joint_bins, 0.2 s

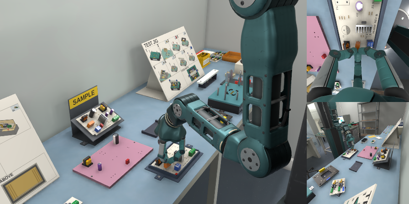R joints 11 -16 114 -2 -56 -171, 358 -49 50, 6 5 -100, -95 31 -4, 0, tips 0 -11 151, 9 5 151, -3 1 147. Torso joints 779. Base. Camera -229 600 692, 64 -63 -44, -71 -71 0

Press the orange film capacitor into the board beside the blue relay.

128 128 126 128 130 128 6 128 128 128 128 128 128 128 128 128 128 128 128 128
